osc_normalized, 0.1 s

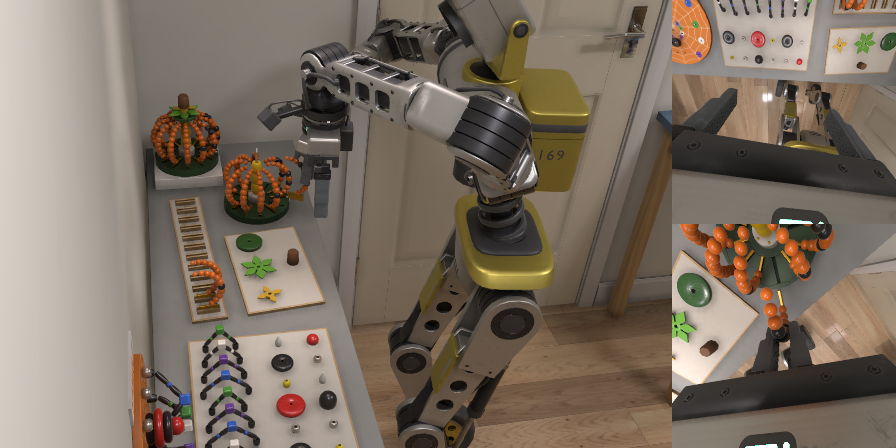R 351 -249 114, 13 -5 -99, -34 -94 0, 14. L 336 224 408, 0 0 -100, 0 -100 0, 110. Base. Camera 373 1330 1160, -5 -80 -60, -100 2 5

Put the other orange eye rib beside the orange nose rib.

[0.089, -0.033, -0.014, 0.000, 0.000, 0.000, 1.00, 0.000, 0.000, 0.000, 0.000, 0.000, 0.000, -1.00, 0.000, 0.000, 0.000]
